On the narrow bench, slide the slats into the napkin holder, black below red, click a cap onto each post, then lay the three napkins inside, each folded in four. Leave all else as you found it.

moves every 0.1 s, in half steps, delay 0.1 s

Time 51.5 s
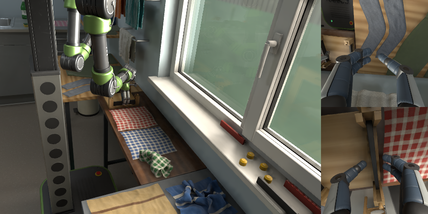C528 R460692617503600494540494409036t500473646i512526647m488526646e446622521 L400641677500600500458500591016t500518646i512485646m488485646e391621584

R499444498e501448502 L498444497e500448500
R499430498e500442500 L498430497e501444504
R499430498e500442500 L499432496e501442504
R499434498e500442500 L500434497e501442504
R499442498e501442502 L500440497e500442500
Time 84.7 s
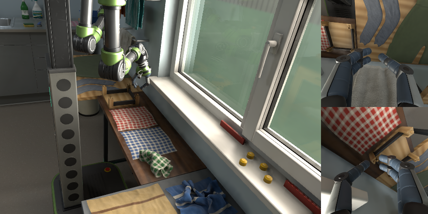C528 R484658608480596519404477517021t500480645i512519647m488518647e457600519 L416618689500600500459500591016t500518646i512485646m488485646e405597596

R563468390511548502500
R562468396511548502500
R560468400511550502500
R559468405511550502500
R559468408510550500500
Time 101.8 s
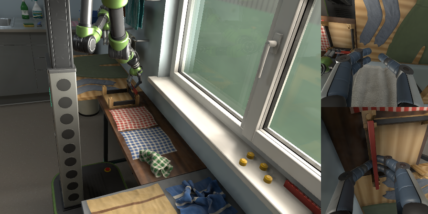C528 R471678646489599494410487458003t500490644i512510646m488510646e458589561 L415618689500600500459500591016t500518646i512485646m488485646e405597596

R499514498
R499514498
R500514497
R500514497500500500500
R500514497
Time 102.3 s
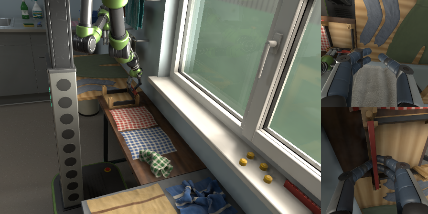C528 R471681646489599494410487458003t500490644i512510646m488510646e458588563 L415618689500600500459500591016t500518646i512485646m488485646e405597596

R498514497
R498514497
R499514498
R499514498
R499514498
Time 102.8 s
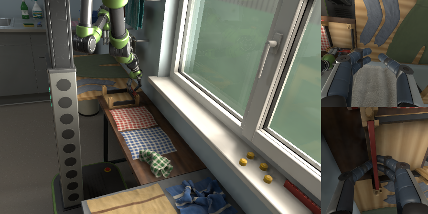C528 R471684646489599494410487459003t500490644i512510646m488510646e458587565 L415618689500600500459500591016t500518646i512485646m488485646e405597596

R499514498
R499498498
R499498496
hold
hold
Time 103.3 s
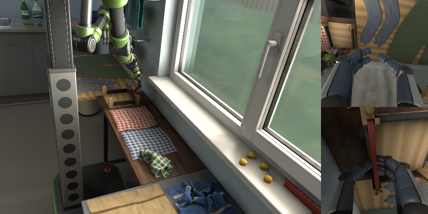C528 R471685646489599494410487459003t500490644i512510646m488510646e458586566 L415618689500600500459500591016t500518646i512485646m488485646e405597596

hold
hold
Rt500523488i500477488m500477488
Rt500511495i500489495m500489495
Rt500499500i500501500m500501500
Rt500499500i500502500m500502500
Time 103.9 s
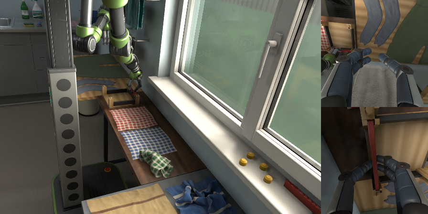C528 R471685646489599494410487459004t500489644i512510646m488510646e458586566 L415618689500600500459500591016t500518646i512485646m488485646e405597596

Rt500498500i500503500m500503500
Rt500497500i500503500m500503500
Rt500494500i500506500m500506500
Rt500494500
hold
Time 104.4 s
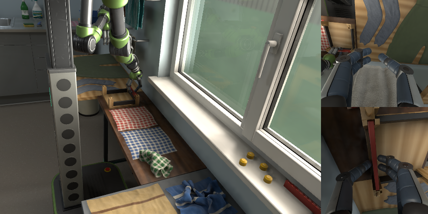C528 R471685646489599494410487459015t500484645i512516646m488516646e458586566 L416618689500600500459500591016t500518646i512485646m488485646e405597596

hold
Rt500499501
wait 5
R499498496
hold
hold
hold
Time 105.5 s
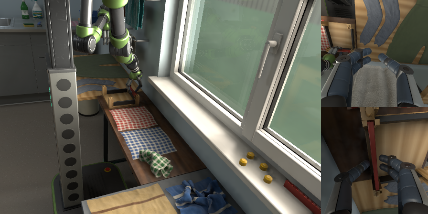C528 R471685646489599494410487459021t500480646i512519646m488519646e458587566 L415618689500600500459500591016t500518646i512485646m488485646e405597596

R499474498
R499448498501502502500
R499416486505504506500
R499394466510508513500
R504382439516514521500
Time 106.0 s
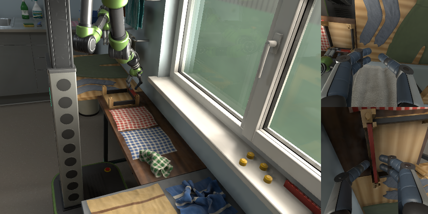C528 R471677645487599495410487460021t500480646i512519646m488519646e458589561 L415618689500600500459500591016t500518646i512485646m488485646e405597596

R512380416518520524500
R524384399518524524500
R537390392514528522500
R551398389510534517500
R565408391506540515500
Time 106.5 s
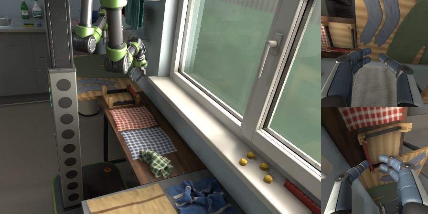C528 R475654629473596509407477471021t500480646i512519646m488519646e459598536 L416618689500600500459500591016t500518646i512485646m488485646e405597596

R578424394501546512500
R586438398497548510500
R589454405495550506500
R591464411492552506500
R590474417491552504500
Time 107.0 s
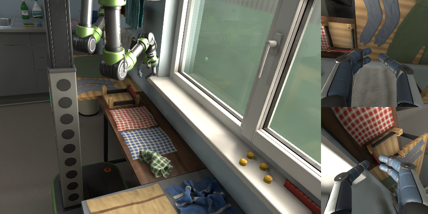C528 R491641610471594519404471500021t500480646i512519646m488519646e458600522 L416618689500600500459500591016t500518646i512485646m488485646e405597596

R591482419491552504500
R591488421492552503500
R591492421491552502500
R589494423491552502500
R588496421491552502500
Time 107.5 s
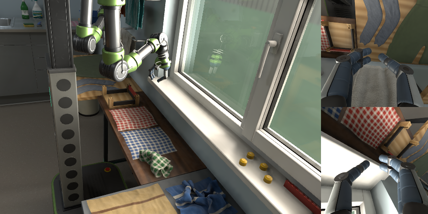C528 R509638595476594524412469535021t500480646i512519646m488519646e458600520 L416618689500600500459500591016t500518646i512485646m488485646e405597596

R586498418492552503500
R585498416492552503500
R582498413494552502500
R581500409494552502500
R579500405497552502500
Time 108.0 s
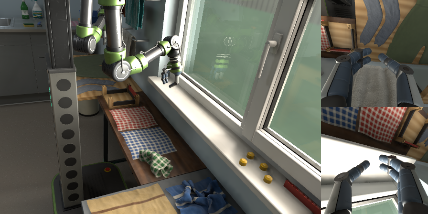C528 R527637579482595527430469564021t500480646i512519646m488519646e460599521 L416618689500600500459500591016t500518646i512485646m488485646e405597596

R573500405497550502500
R551500429497536502500
R529500458
hold
R501498494499502498500
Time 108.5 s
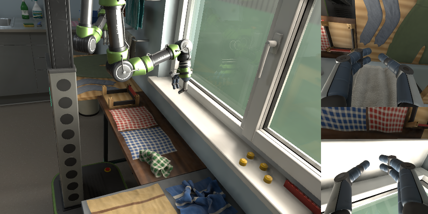C528 R539638565488595529450469581021t500480646i512519646m488519646e464599522 L416618689500600500459500591016t500518646i512485646m488485646e405597596

R499498498
hold
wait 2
R498500501
hold
hold
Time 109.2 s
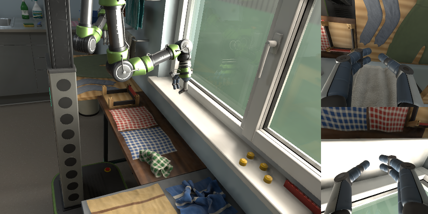C528 R539638565488595529450469581021t500480646i512519646m488519646e464599522 L416618689500600500459500591016t500518646i512485646m488485646e405597596

hold
hold
R519498466501516502500
R541498432501532502500
R560498400502546503500
R565498386504550502500
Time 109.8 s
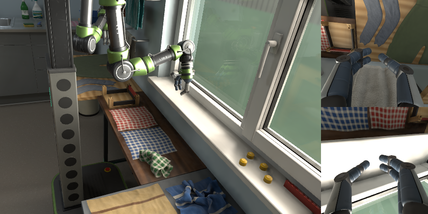C528 R543637560491595530458469585021t500480646i512519646m488519646e465599522 L416618689500600500459500591016t500518646i512485646m488485646e405597596

R564498379506552501500
R561496374506552498500
R555494371508552497500
R553492367509550496500
R549490366512550496500
